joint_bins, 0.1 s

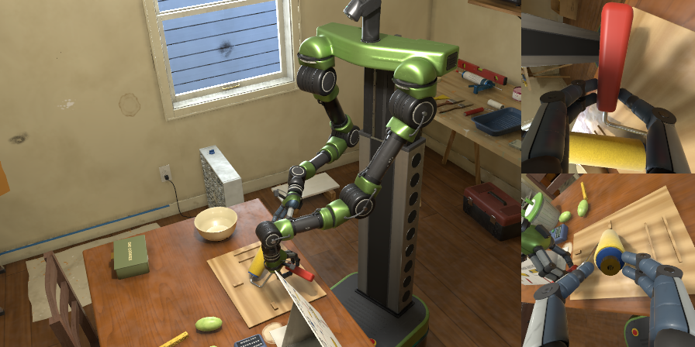R joints -5 -36 123 74 -35 60, 420 -128 925, 77 9 -63, -25 -86 -44, 39, tips 0 -29 145, 12 27 146, -12 27 147. L joints -20 28 64 -1 -94 -154, 500 26 859, -67 -4 -74, 73 9 -67, 24, tips 0 20 144, 12 -20 146, -12 -20 146. Torso joints 673. Base. Camera 1495 1147 2166, -54 -67 -51, -75 66 -8

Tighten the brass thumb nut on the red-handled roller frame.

130 134 132 105 99 116 79 128 128 128 128 128 128 128 128 128 128 128 128 128 128 128 18 128 128 128 128 128 128 128 128 128 128 128 128 128
